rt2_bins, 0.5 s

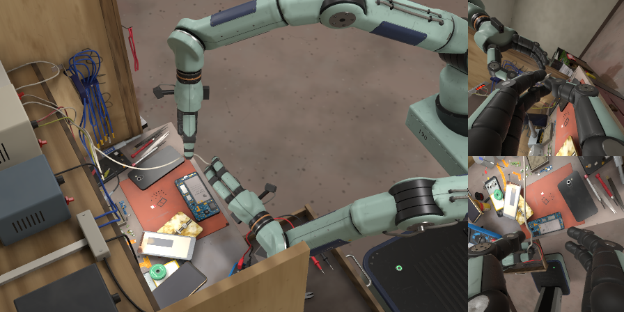R 736 -429 185, 20 22 -95, -36 -89 -29, 78, tips 0 -51 177, 15 49 178, -15 50 178. L 703 -347 138, 15 -98 11, -48 -17 -86, 0, tips 0 7 174, 15 -8 178, -15 0 175. Camera 1133 664 1650, -26 -54 -80, -88 47 -3

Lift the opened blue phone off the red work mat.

0 129 140 106 120 145 59 125 128 128 128 128 128 128 128 128 128 160 161 131 147 129 151 255 128 128 128 128 128 128 128 128 128
